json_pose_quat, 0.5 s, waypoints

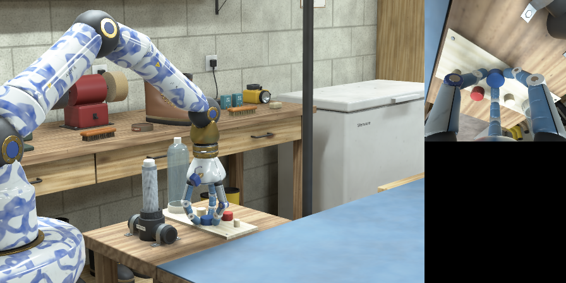R 602 71 23, 1 0 -100, -7 100 0, 33, tips 0 -24 147, 22 12 146, -21 12 147. Base. Camera -404 -1121 515, 64 74 -19, 76 -66 -2
{"arm": {"position": [0.602, 0.071, 0.023], "rotation": [0.004, -0.034, 0.999, -0.002], "gripper": 0.033, "thumb": [0.000, -0.024, 0.147], "index": [0.022, 0.012, 0.146], "middle": [-0.021, 0.012, 0.147]}, "base": [0.000, 0.000, 0.000]}

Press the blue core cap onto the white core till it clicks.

{"arm": {"gripper": 0.012, "thumb": [0.000, 0.002, 0.133], "index": [-0.010, -0.006, 0.126], "middle": [0.010, -0.006, 0.125]}}
